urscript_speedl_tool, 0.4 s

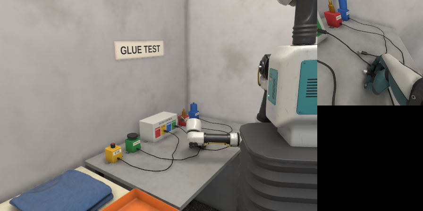R 188 572 1228, -24 92 31, 78 0 62, 7, tips 18 30 107, 19 61 108, 7 44 74, -10 40 66, -21 39 59. Base. Camera 569, -1 25 97, 100 4 0

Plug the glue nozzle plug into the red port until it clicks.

speedl(in_tool([0.000, 0.000, 0.000, 0.00, 0.00, 0.00]), a=5)
rq_move(235)
set_thumb([-0.001, -0.004, 0.000])
set_index([0.001, -0.016, -0.001])
set_middle([0.000, 0.000, 0.000])
set_ring([0.000, 0.000, 0.000])
set_little([0.000, 0.000, 0.000])
set_base([0.000, 0.000, 0.000])
